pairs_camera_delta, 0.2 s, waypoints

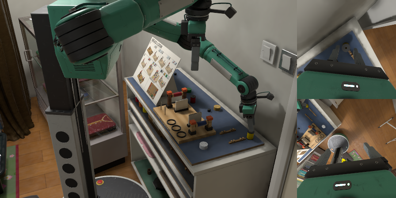R 140 -122 934, 2 87 49, -14 49 -86, 110. L 482 125 1448, 23 89 40, -40 46 -79, 46. Base. Camera 911, -2 -87 -49

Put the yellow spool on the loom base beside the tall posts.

R: position x=+0 y=+0 z=+0 rotation rx=-0.1 ry=+0.0 rz=+0.0 | L: position x=+0 y=+10 z=+7 | base forward=+0 left=+0 turn_left=+0.0
